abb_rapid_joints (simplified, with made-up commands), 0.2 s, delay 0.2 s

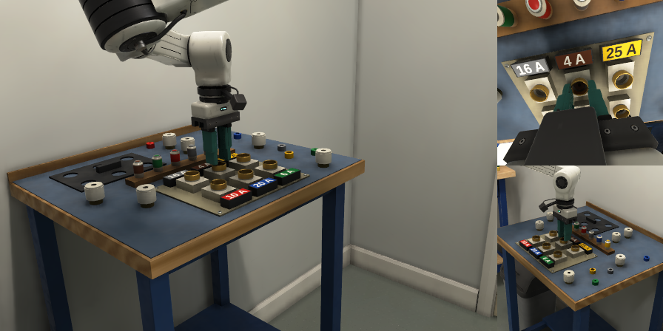R joints -35 74 114 119 -64 -77 -58, 607 -143 52, 0 0 -100, -53 -85 0, 28. Torso joints 527. Base. Camera 334 826 373, 20 -93 -32, -98 -20 -3
MoveAbsJ [-35.0,74.5,114.3,118.9,-64.3,-77.2,-57.9], v10, fine, tool0;
g_MoveTo 28.0;
Set_torso [527.0];
Set_base [0.0,0.0,0.0];

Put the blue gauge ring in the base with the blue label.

MoveAbsJ [-21.4,74.7,105.6,112.9,-69.8,-81.9,-62.8], v400, fine, tool0;
g_MoveTo 34.0;
Set_base [0.1,0.2,0.0];
